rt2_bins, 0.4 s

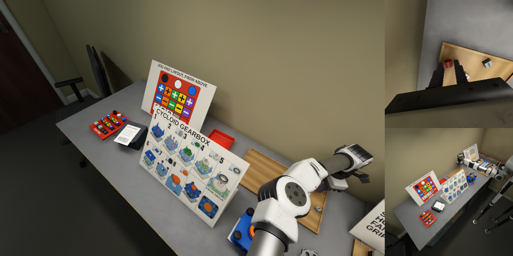R 923 -98 30, -1 -1 -100, -86 -51 1, 25. Base. Camera 335 123 727, 53 42 -74, 64 -77 2

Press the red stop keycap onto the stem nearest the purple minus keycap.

0 124 125 123 128 128 128 196 128 128 128
